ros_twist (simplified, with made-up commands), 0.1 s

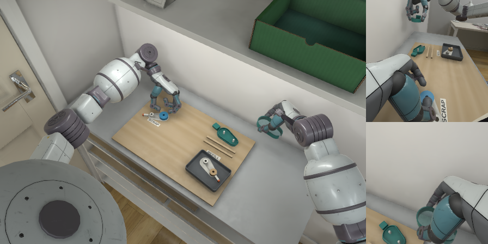R 764 -375 158, 13 50 -86, 96 -26 -1, 32, tips 22 22 153, 22 93 154, 9 56 78. L 808 33 43, -60 2 -80, 2 100 0, 17, tips 24 -32 134, 25 -85 135, 9 -55 93. Base. Camera 87 -212 1008, 58 13 -81, 22 -97 0

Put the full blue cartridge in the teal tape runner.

right_twist: {linear: {x: 0.000, y: 0.000, z: 0.000}, angular: {x: 0.00, y: 0.00, z: 0.00}}
right_gripper: {position: 0.017}
right_thumb: {thumb_x: -0.013, thumb_y: -0.001, thumb_z: 0.001}
right_index: {index_x: 0.000, index_y: 0.000, index_z: 0.000}
right_middle: {middle_x: 0.000, middle_y: 0.000, middle_z: 0.000}
left_twist: {linear: {x: -0.015, y: 0.003, z: -0.055}, angular: {x: 0.00, y: 0.00, z: 0.00}}
left_gripper: {position: 0.026}
left_thumb: {thumb_x: 0.000, thumb_y: 0.000, thumb_z: 0.000}
left_index: {index_x: -0.005, index_y: -0.010, index_z: 0.000}
left_middle: {middle_x: 0.000, middle_y: 0.000, middle_z: 0.000}
cmd_vel: {linear: {x: 0.000, y: 0.000}, angular: {z: 0.00}}
